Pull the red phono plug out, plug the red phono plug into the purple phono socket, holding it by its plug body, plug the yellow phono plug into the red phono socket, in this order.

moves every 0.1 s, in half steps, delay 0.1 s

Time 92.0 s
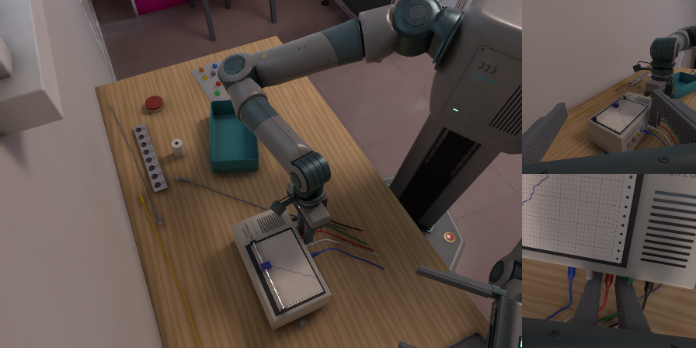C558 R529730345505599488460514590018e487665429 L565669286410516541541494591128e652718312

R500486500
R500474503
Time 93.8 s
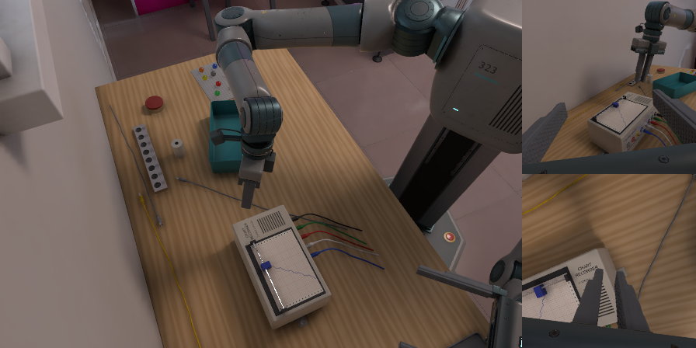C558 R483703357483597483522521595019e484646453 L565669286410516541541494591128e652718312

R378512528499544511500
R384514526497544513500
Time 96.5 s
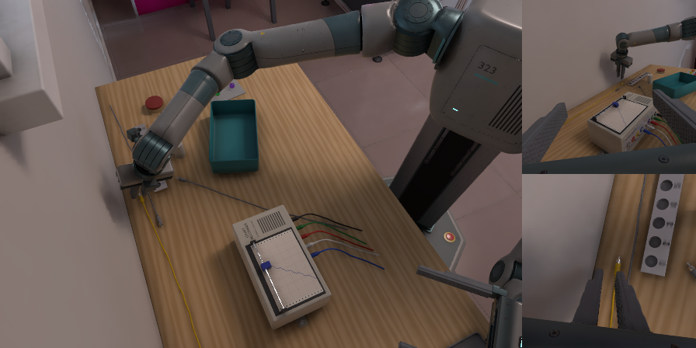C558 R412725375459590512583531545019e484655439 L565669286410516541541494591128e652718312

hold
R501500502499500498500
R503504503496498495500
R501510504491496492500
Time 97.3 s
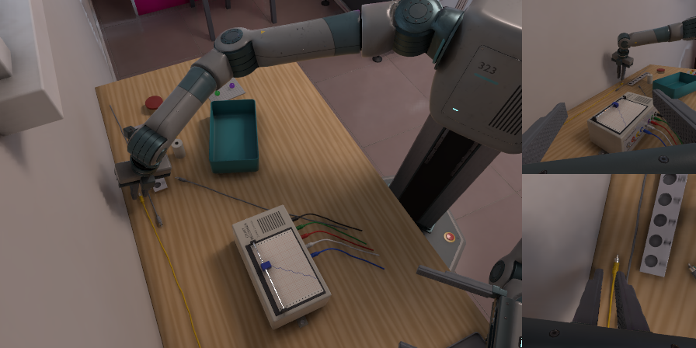C558 R411729376468595503585527546019e484656443 L565669286410516541541494591128e652718312

R499526508478492479500
R499526506483494486500
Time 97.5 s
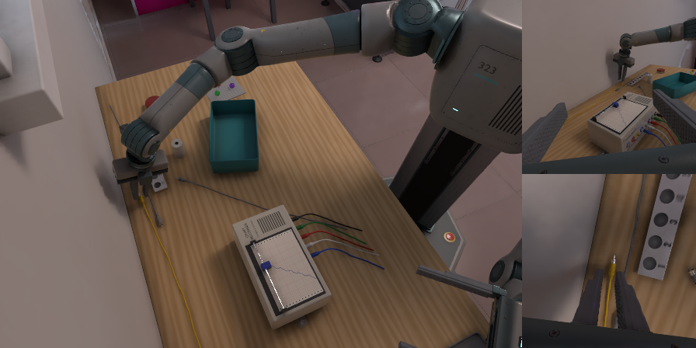C558 R411732377475597496585524546019e485657444 L565669286410516541541494591128e652718312

R498528504
R498528501
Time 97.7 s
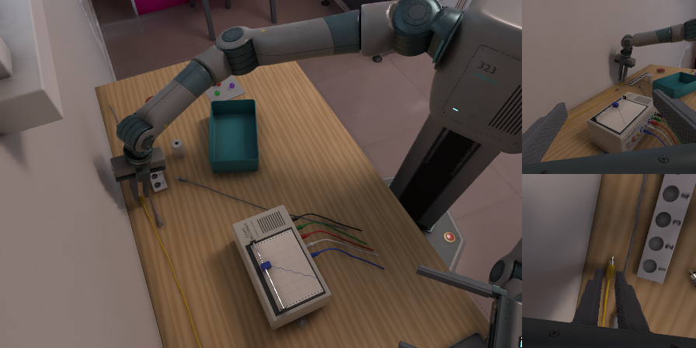C558 R411734378479597490585523547019e485658444 L565669286410516541541494591128e652718312

R499526498499500498500
R499520498
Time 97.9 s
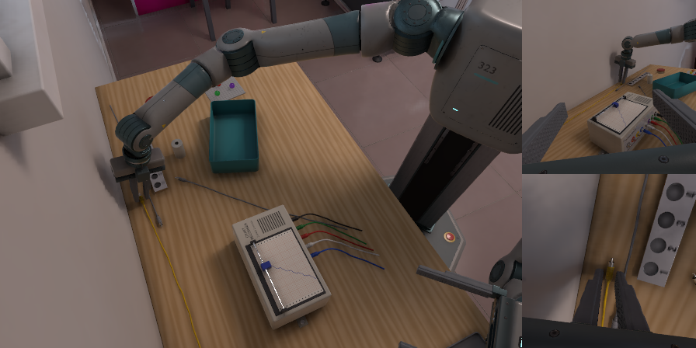C558 R410737378480597489585523547019e485659443 L565669286410516541541494591128e652718312

R499514498
hold
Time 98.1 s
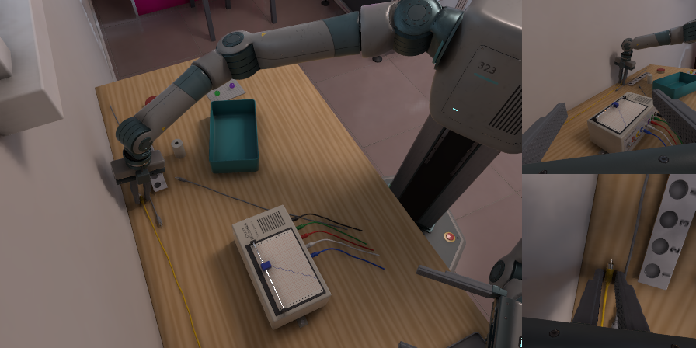C558 R410739377480597489585522547019e485660442 L565669286410516541541494591128e652718312

hold
hold
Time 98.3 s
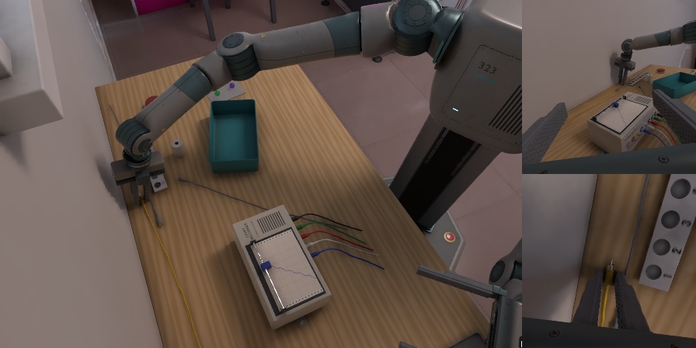C558 R410739377480597489585523547018e485660442 L565669286410516541541494591128e652718312

hold
R501502502500500500482
hold
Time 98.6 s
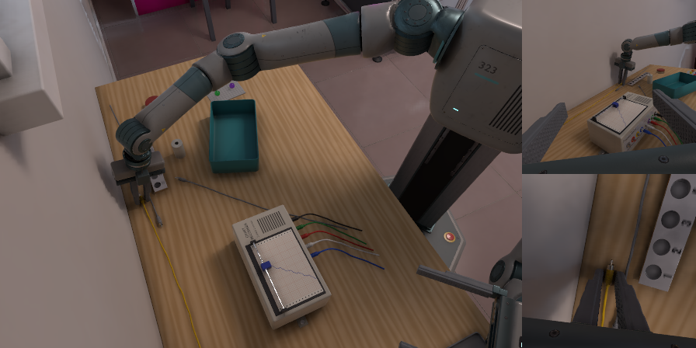C558 R410739377480597489586522547019e485660442 L565669286410516541541494591128e652718312

hold
hold
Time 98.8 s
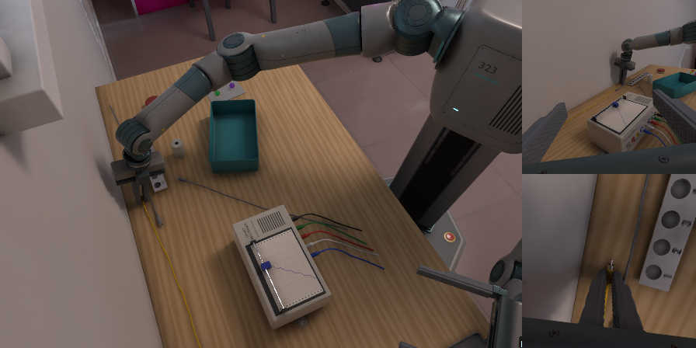C558 R410739377480597489586522547010e485660442 L565669286410516541541494591128e652718312

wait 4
R504496502
R505486503
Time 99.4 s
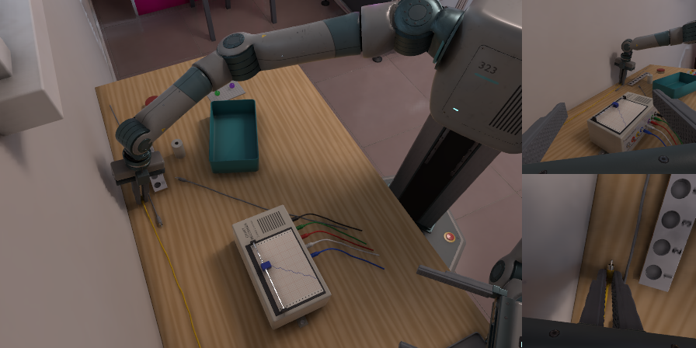C558 R410739377480597489586522547010e485660442 L565669286410516541541494591128e652718312

R509468505
R516444507
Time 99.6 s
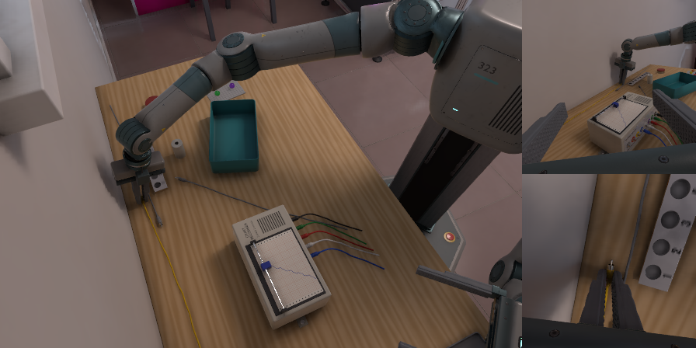C558 R410738378480597489586522547010e485659443 L564669286410516541541494591128e652718312

R525428511
R534422516
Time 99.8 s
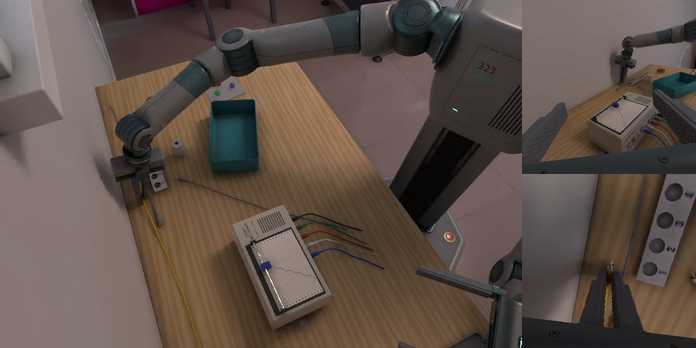C558 R412732378480597489585523547010e485657447 L564669286410516541541494591128e652718312

R535430518
R530446514
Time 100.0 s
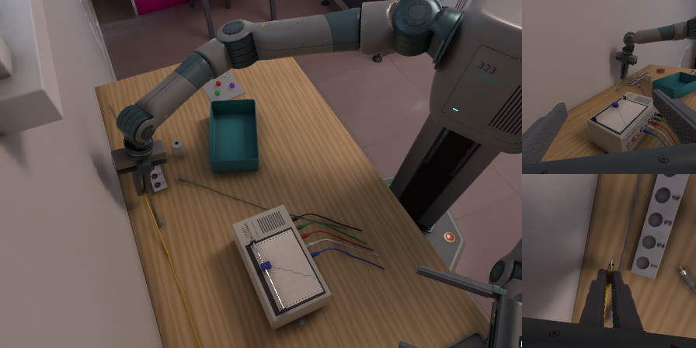C558 R414726380480597489585523547010e485654451 L565669286410516541541494591128e652718312

R520464509
hold
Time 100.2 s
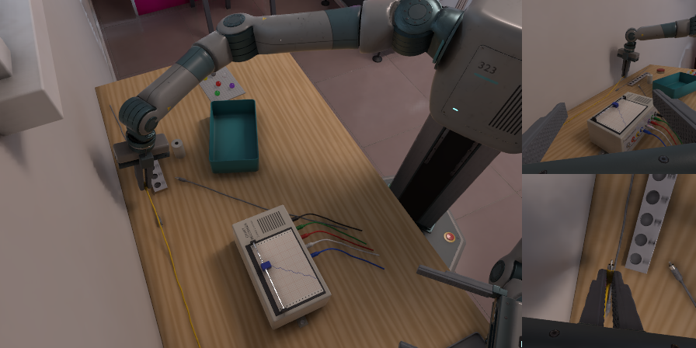C558 R416723381480597489585523547010e485652453 L565669286410516541541494591128e652718312

hold
hold
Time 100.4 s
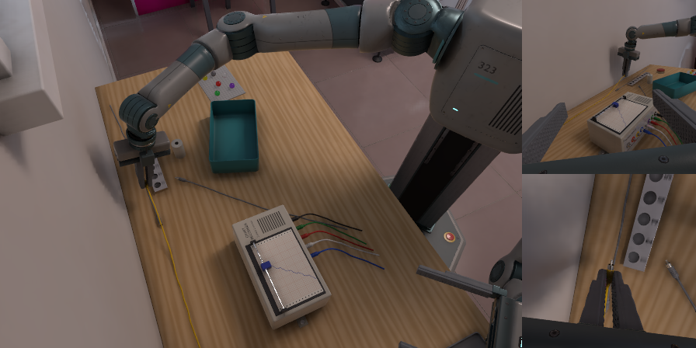C558 R417722381480597489586522547010e485652454 L565669286410516541541494591128e652718312

hold
R511490501
R525482502
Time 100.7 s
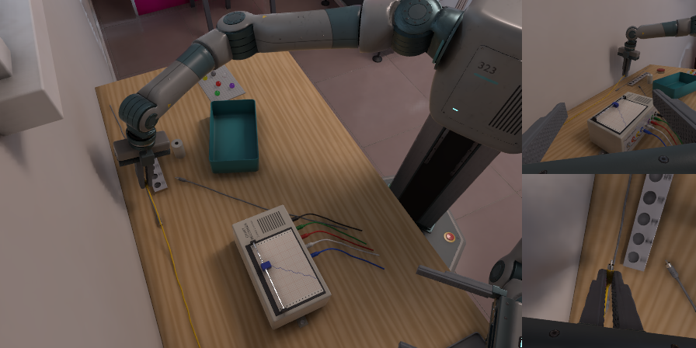C558 R417722381480597489586522547010e485652454 L565669286410516541541494591128e652718312

R548470505501494502500
R569456508501488502500
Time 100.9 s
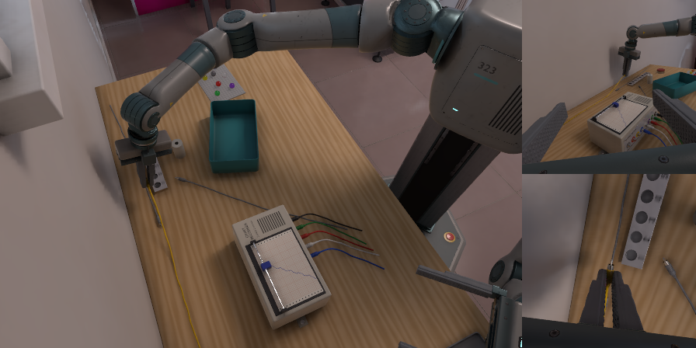C558 R420720381480597489585523547010e485651457 L564669286410516541541494591128e652718312

R593442509502480499500
R608432512502474499500
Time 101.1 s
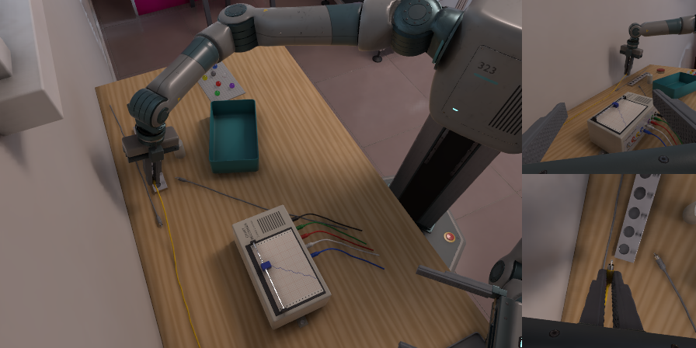C558 R426716382480597489583523551010e486649462 L565669286410516541541494591128e652718312

R620428513503470497500
R622426513503468497500
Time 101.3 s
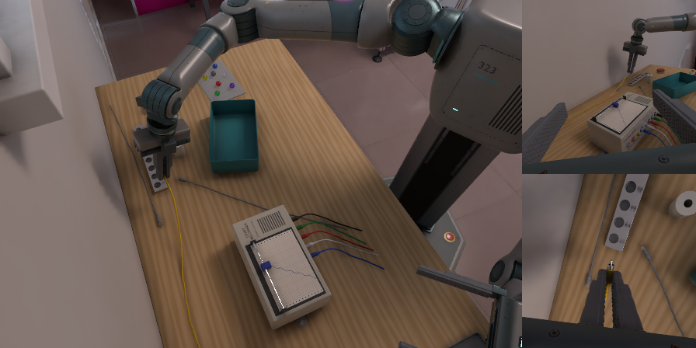C558 R436710383480597488578523558010e487646467 L565669286410516541541494591128e652718312

R622426513503466497500
R622426513503466497500
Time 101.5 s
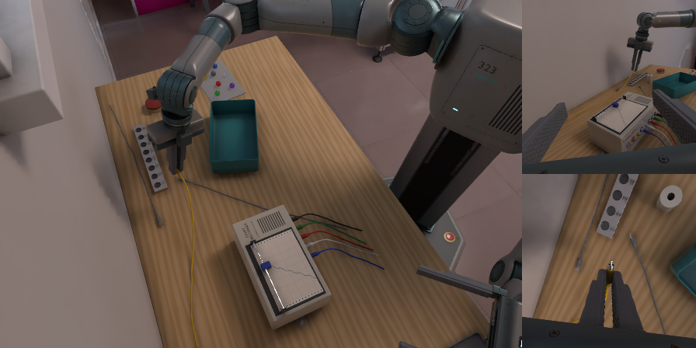C558 R446704384482597487572522566010e489643472 L565669286410516541541494591128e652718312

R624426512503468497500
R624426512503468497500
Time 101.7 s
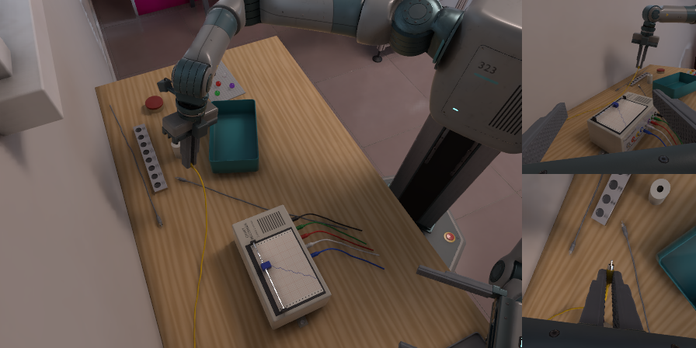C558 R456698384483598486565522572010e490640476 L565669286410516541541494591128e652718312

R624426509503468497500
R624430506503468497500
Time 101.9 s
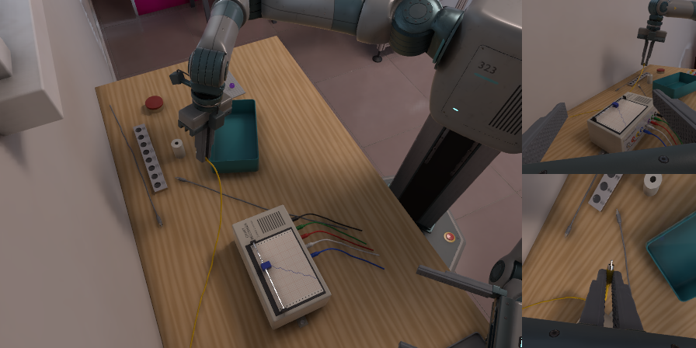C558 R466692385484598485559521578010e491638478 L565669286410516541541494591128e652718312

R628438498503466497500e496484493
R632448487504466499500
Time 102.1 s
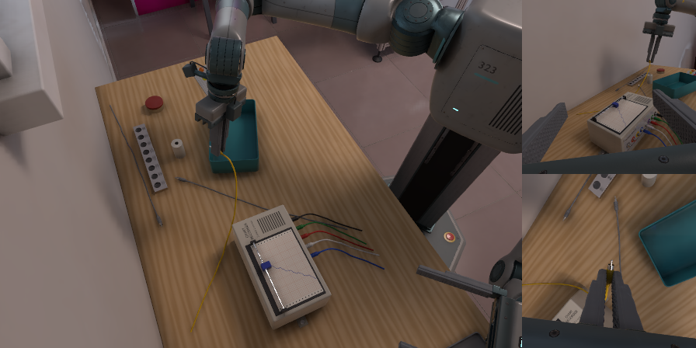C558 R476687385486598484551521583010e491637479 L565669286410516541541494591128e652718312

R632462472504464499500
R632474459504464499500
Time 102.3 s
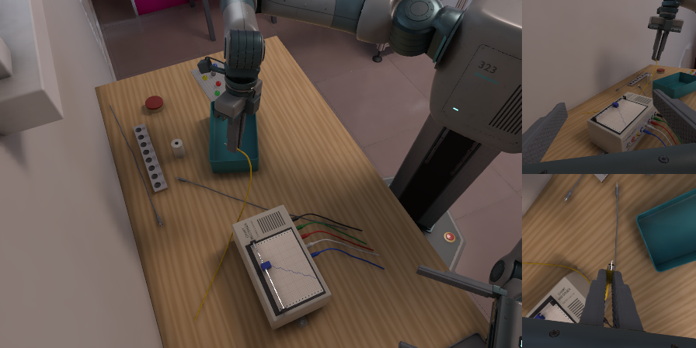C558 R487683384487598484542520588010e490636476 L565669286410516541541494591128e652718312

R629488446504466499500
R628496436504466499500
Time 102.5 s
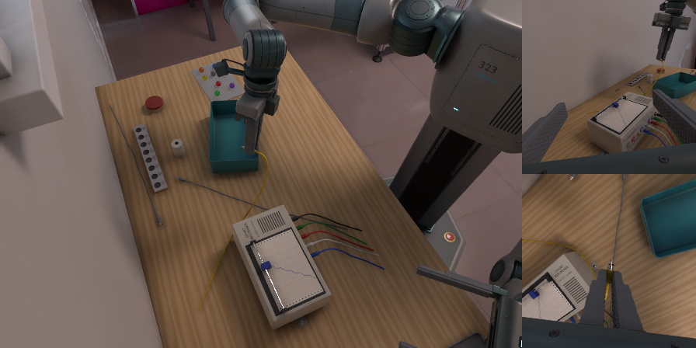C558 R498682379489598484533519592010e487638470 L565669286410516541541494591128e652718312

R627502431503468500500e470524375
R625504431502468499500e478522366
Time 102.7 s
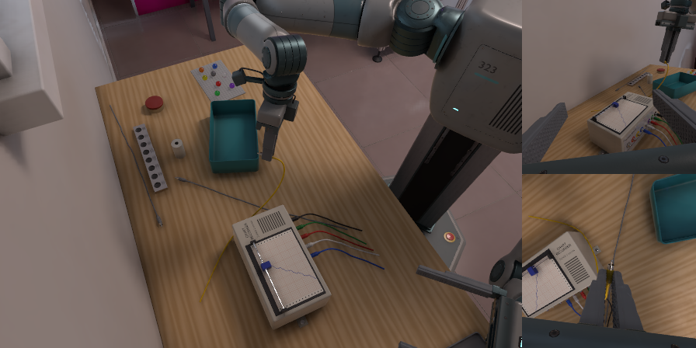C558 R508682373490598484524518595010e485640459 L564669286410516541541494591128e652718312

R626504433503468500500e483516356
R625506431503468500500e489508351
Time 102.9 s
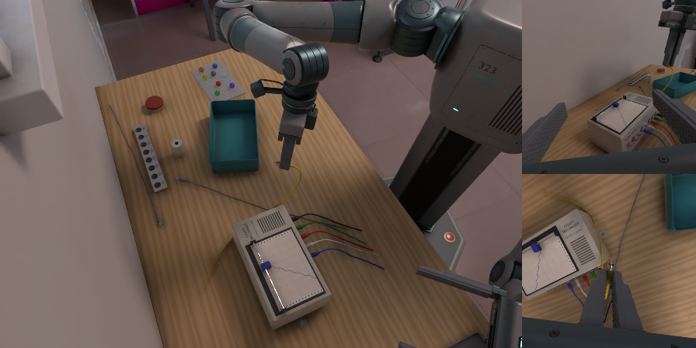C558 R518683367491598484515517597010e483642447 L565669286410516541541494591128e652718312

R619514428503468500500e497496352
R611526424501466502500
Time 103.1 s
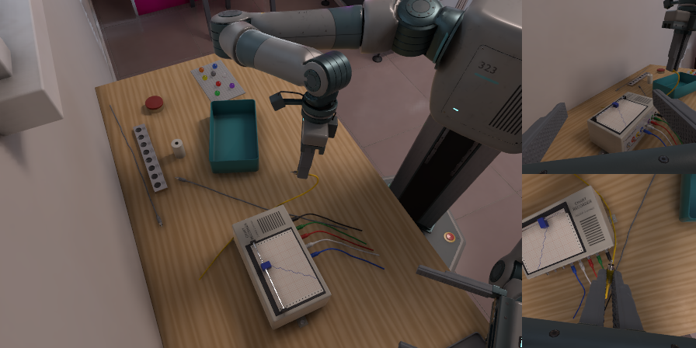C558 R528684361492598484506516598010e482642434 L565669286410516541541494591128e652718312

R596544418501464502500
R577564414501464502500
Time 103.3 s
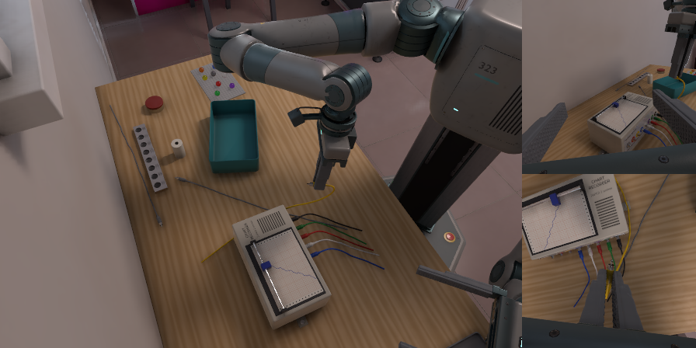C558 R537687355493599484496515599010e483643422 L565669286410516541541494591128e652718312

R557582412501466502500
R541592412500468500500
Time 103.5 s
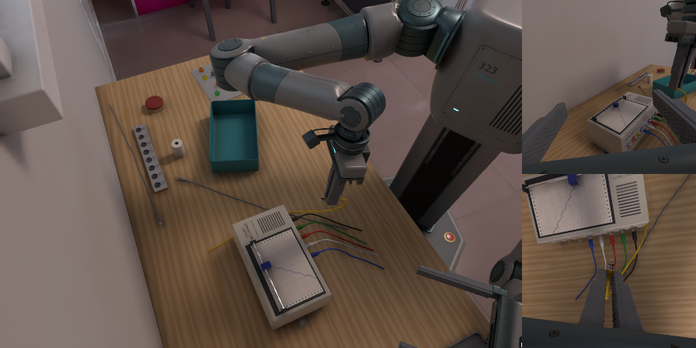C558 R542693347495599485486514598010e485648413 L565669286410516541541494591128e652718312

R534598412498468501500
R530598413498468501500
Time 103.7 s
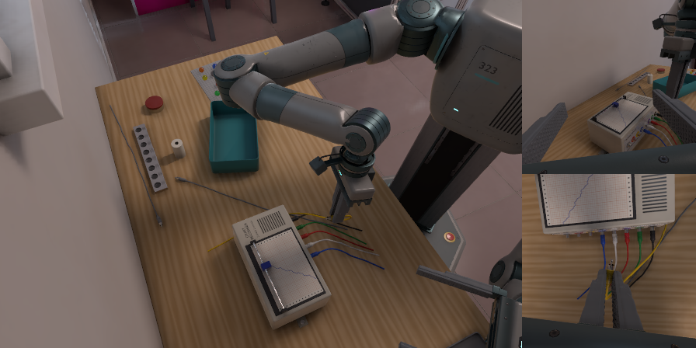C558 R545702339496599485477514596010e488653407 L565669286410516541541494591128e652718312

R525596417500470503500e531554446
R519592425500472503500e528548456
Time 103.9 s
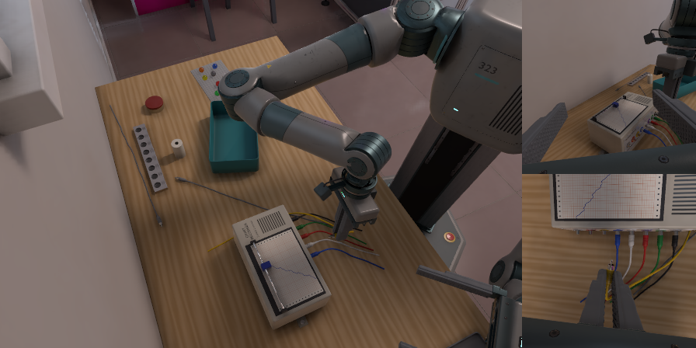C558 R547710332497599485468513594010e491658401 L565669286410516541541494591128e652718312

R510580443497478503500e523538471
R500566459497486503500
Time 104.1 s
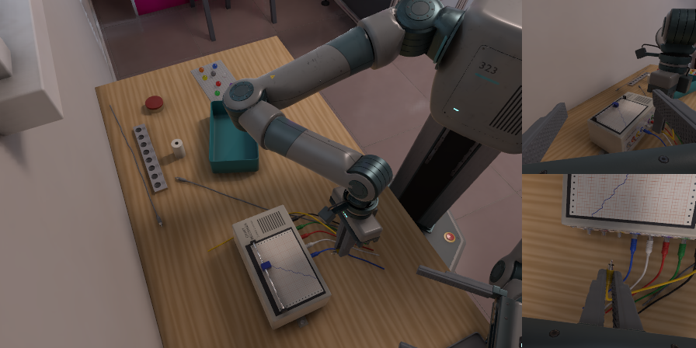C558 R548717326498599485461513591010e493662398 L565669286410516541541494591128e652718312

R490556472
R486550480
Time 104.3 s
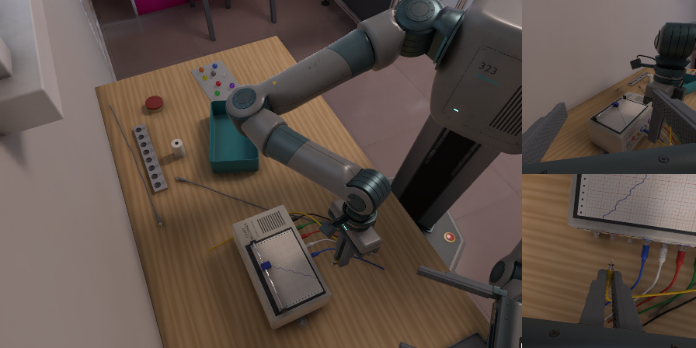C558 R548722324497599485458513590010e494664397 L565669286410516541541494591128e652718312

R486544486
R486534493
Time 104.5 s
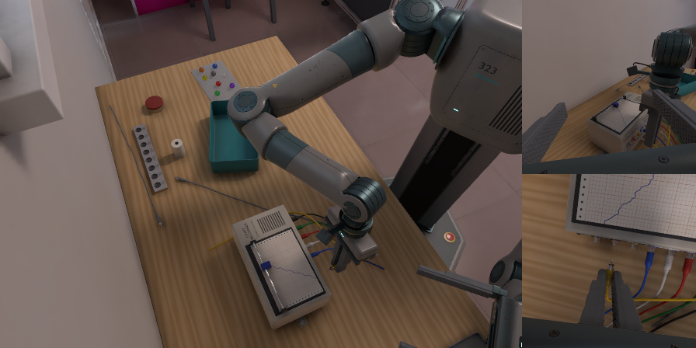C558 R546727322497599484458513590010e494666398 L565669286410516541541494591128e652718312

R492520496
R496508498
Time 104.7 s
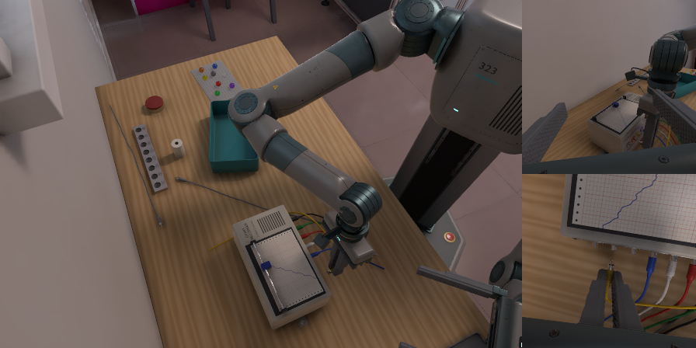C558 R545729322497599484458513590010e494667399 L565669286410516541541494591128e652718312

hold
hold
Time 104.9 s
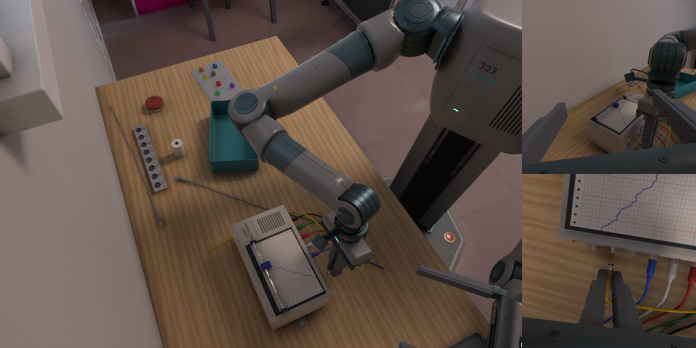C558 R545729321497599484458513590010e494667399 L565669286410516541541494591128e652718312

hold
hold
R501498502
R500500503
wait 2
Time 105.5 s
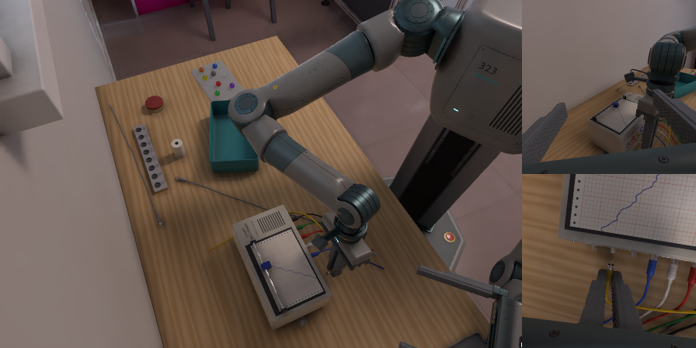C558 R545730322497599484458513590010e494668399 L565669286410516541541494591128e652718312

hold
hold
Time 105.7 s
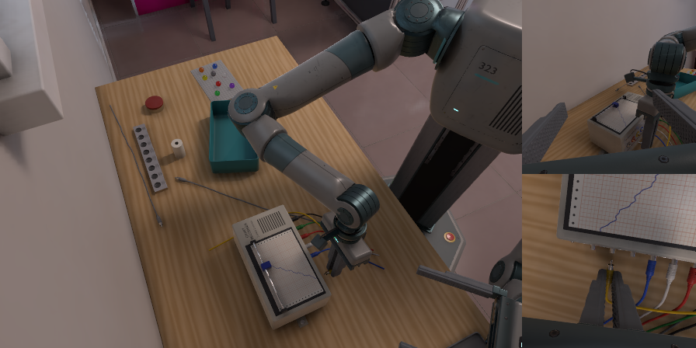C558 R545730322497599484458513590010e494668399 L565669286410516541541494591128e652718312

R500496500502500496500
R499494498502500493500
R496492498504500492500
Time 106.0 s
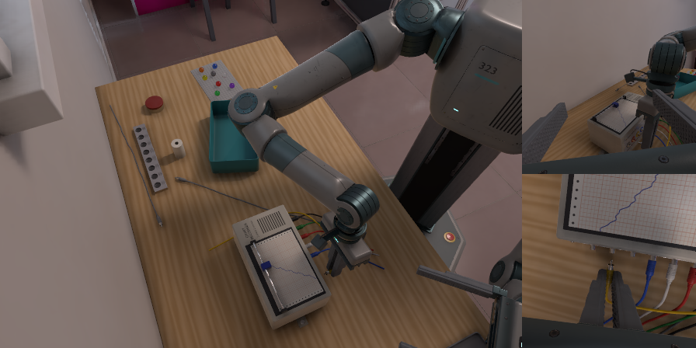C558 R545730322498599484458513590010e494667399 L565669286410516541541494591128e652718312

R495492497504500489500
R493492495505500491500
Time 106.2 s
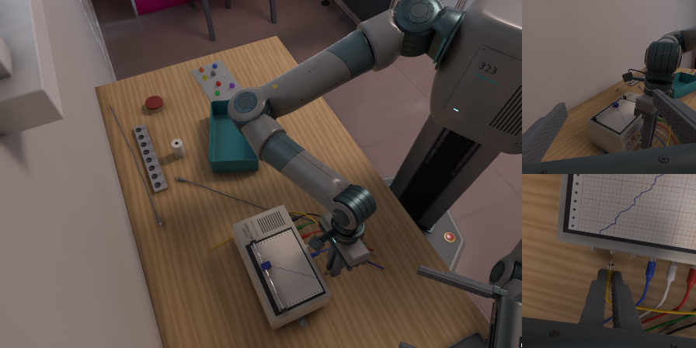C558 R544729321501599486459514590010e494667400 L565669286410516541541494591128e652718312

R493492495504500492500
R492494496
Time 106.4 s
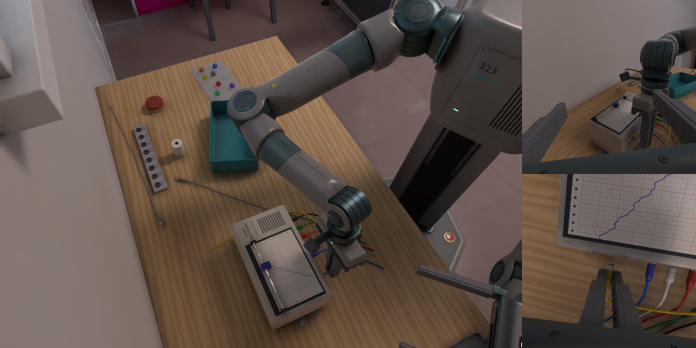C558 R543728321505599487459513590010e494667400 L565669286410516541541494591128e652718312

R490496498500500497500
R489498496
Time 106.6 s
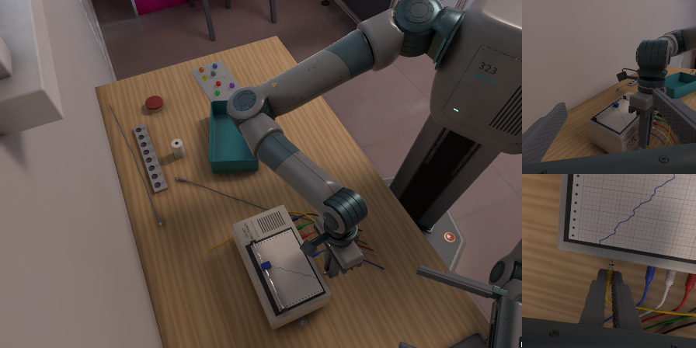C558 R543728320505599488459514590010e493666400 L565669286410516541541494591128e652718312

R488498495
R485498494
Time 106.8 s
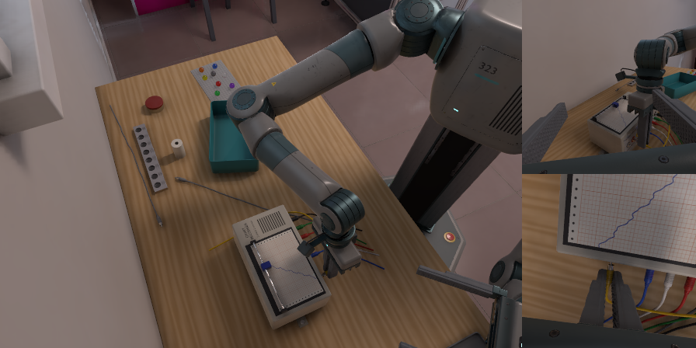C558 R542728320506599488459514590010e493666401 L565669286410516541541494591128e652718312

R488498495
R488498495
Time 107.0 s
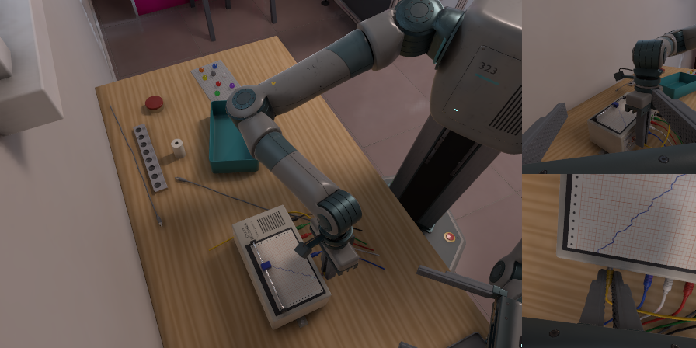C558 R541728320506599488459514590010e493666401 L565669286410516541541494591128e652718312

R485498494
R482498491
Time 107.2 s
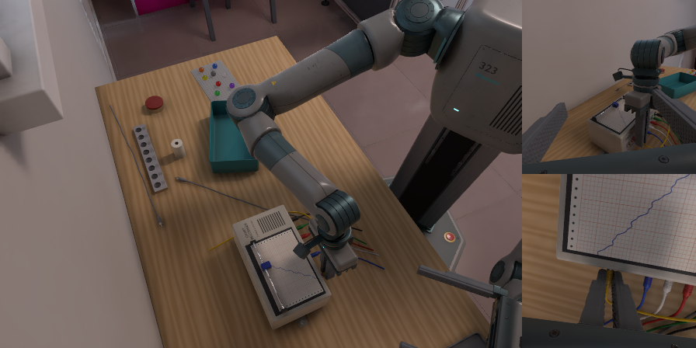C558 R541728320507599488459514590010e493666401 L565669286410516541541494591128e652718312

R480498491
R478498489
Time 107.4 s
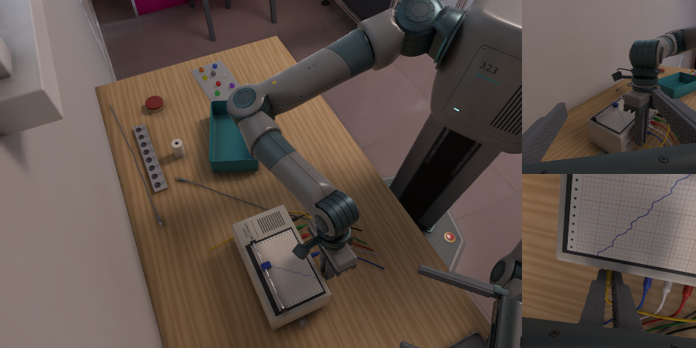C558 R540728319507599488459514590010e493666401 L565669286410516541541494591128e652718312

R484498493
R492498496
